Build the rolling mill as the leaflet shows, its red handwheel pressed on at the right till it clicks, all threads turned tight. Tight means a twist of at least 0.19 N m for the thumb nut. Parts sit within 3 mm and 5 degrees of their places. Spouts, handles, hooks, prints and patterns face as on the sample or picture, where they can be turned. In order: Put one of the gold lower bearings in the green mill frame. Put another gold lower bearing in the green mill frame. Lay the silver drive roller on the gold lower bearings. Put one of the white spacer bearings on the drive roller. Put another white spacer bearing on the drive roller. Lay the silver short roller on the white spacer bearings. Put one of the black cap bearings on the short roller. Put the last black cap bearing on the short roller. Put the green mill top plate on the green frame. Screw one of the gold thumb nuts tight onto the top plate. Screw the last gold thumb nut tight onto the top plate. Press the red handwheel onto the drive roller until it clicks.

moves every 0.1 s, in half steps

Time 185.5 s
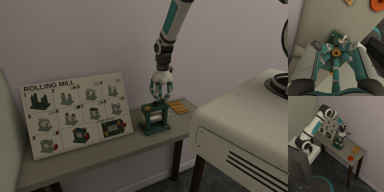C527 R523596444500600500511500401034t500475647i524492646m515520647r486520646l476492647e548452387

R501498497500464500500
hold
hold
R502500499m499499500
R502506499500502500500t500504500i497501500m497497500r502497500l504501500
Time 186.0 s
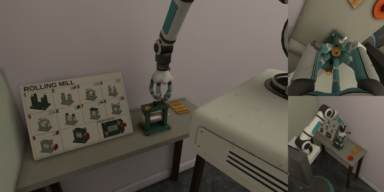C527 R523596444500600500520500402033t500475647i524492646m515520647r486520646l476492647e548452387

R504510498500504500500t500505500i496501500m497496500l505502500
R504506498500508500500t500505500m497495500r503496500l505502500
R502500499501516502500t500505500i496502500m497495500r503496500l505502500
R502498499501548502500t500505500i496502500m496495500r503496500l505502500
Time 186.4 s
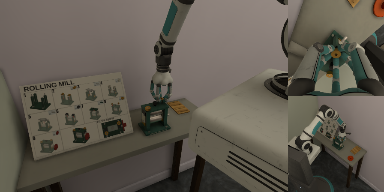C527 R524597444500600500513500401024t500480647i520493646m512516647r488516647l481494647e548453387

R502500499500584500500t500500499i496502500m499499499r500499500l501500499
R502500499500602500500t500504498i496501498m495495496r503495497l506501497
R502500499500604500500t500510495i488504493m490487491r508488492l514504492
R502500499500604500500t500516492i481506488m486481486r512482487l522507487
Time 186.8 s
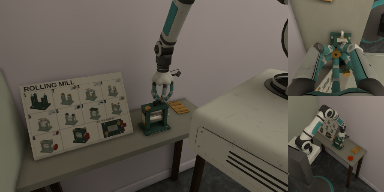C527 R524598444500600500446500416022t500481647i518494646m511515647r489516647l482494647e548453387

R502498499500606500500t500516491i480507487m485480485r513481486l523507486
R502498499500606500500
R502498499500604500500
R502498499500604500500
